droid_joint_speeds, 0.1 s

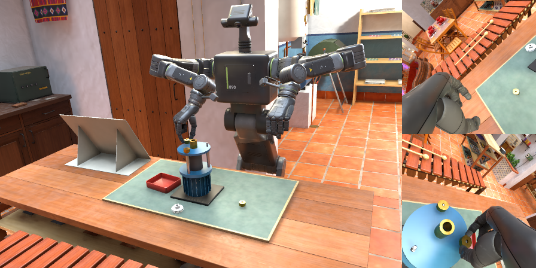R joints 102 12 -105 87 67 -90 109, 537 -42 1071, 0 0 -100, 84 -55 0, 9, tips 16 30 124, 15 64 125, 6 44 67, -9 40 59, -21 40 53. L joints 117 60 -117 99 83 -53 34, 533 312 1114, 0 0 -100, -99 15 0, 21, tips 14 -22 124, 15 -73 126, 6 -43 73, -10 -41 66, -21 -39 59. Torso joints 378. Base. Camera 1572 613 1519, -82 -47 -33, -47 88 -7

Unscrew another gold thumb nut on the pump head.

[0.01, 0.64, 0.00, 0.43, -0.09, 1.33, -1.85, 1.00, 0.000, 0.000, 0.000, 0.000, 0.000, 0.000, 0.000, 0.001, -0.014, -0.010, 0.010, -0.006, -0.002, 0.004, -0.012, 0.00, 0.01, 0.00, 0.00, 0.00, 0.00, -0.01, 0.78, 0.000, 0.000, 0.000, 0.000, 0.000, 0.000, 0.000, 0.000, 0.000, 0.000, 0.000, 0.000, 0.000, 0.000, 0.000, -0.001, 0.000, 0.000, 0.00]
